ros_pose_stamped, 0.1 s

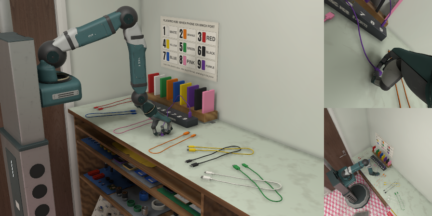R 508 -145 -4, -2 1 -100, 94 -34 -2, 3, tips 18 33 106, 18 58 107, 6 44 68. Base. Camera -550 -1573 732, 56 76 -32, 80 -60 -1
pose: {position: {x: 0.5076, y: -0.1448, z: -0.0040}, orientation: {x: -0.817, y: -0.576, z: 0.007, w: 0.008}}
gripper: {position: 0.0026}
thumb: {thumb_x: 0.0175, thumb_y: 0.0335, thumb_z: 0.1064}
index: {index_x: 0.0184, index_y: 0.0582, index_z: 0.1074}
middle: {middle_x: 0.0063, middle_y: 0.0439, middle_z: 0.0676}
base: {forward: 0.0000, left: 0.0000, turn_left: 0.000}

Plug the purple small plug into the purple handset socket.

pose: {position: {x: 0.5071, y: -0.1446, z: -0.0049}, orientation: {x: -0.817, y: -0.576, z: 0.007, w: 0.009}}
gripper: {position: 0.0073}
thumb: {thumb_x: 0.0175, thumb_y: 0.0294, thumb_z: 0.1069}
index: {index_x: 0.0174, index_y: 0.0622, index_z: 0.1073}
middle: {middle_x: 0.0063, middle_y: 0.0440, middle_z: 0.0671}
